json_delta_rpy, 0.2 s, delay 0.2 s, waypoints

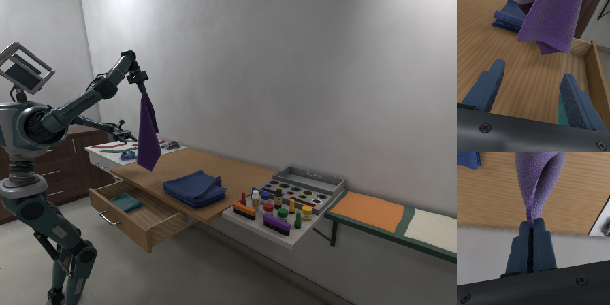R 548 -222 1337, 32 -2 -95, -29 95 -12, 3. L 528 -15 1032, 10 -96 -27, -99 -10 0, 62. Base. Camera -189 -1526 1403, 71 64 -29, 66 -75 -1

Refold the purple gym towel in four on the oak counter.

{"right": {"position": {"x": -0.5, "y": 0.6, "z": -0.1}, "rotation": {"roll": 0.1, "pitch": 0.0, "yaw": 0.0}, "grip": 0.01}, "left": {"position": {"x": 12.6, "y": -41.5, "z": -7.7}, "rotation": {"roll": -0.5, "pitch": -0.3, "yaw": -2.0}}, "base": {"forward": -0.1, "left": 0.7, "turn_left": 0.0}}
